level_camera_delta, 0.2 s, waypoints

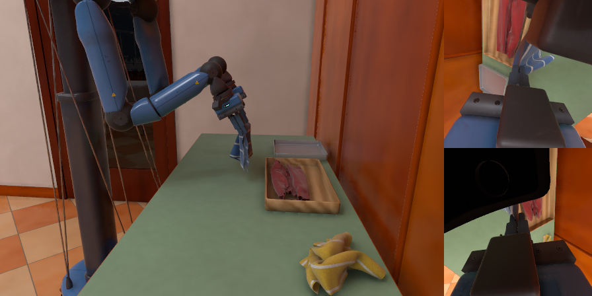R 69 267 1086, 48 88 2, 87 -47 -14, 6. L 82 254 1194, 46 88 -13, -88 47 6, 2. Base. Camera 468, 0 29 96, 100 1 0

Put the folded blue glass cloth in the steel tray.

R499500500500500500498 L500500500500500500498 B507557501
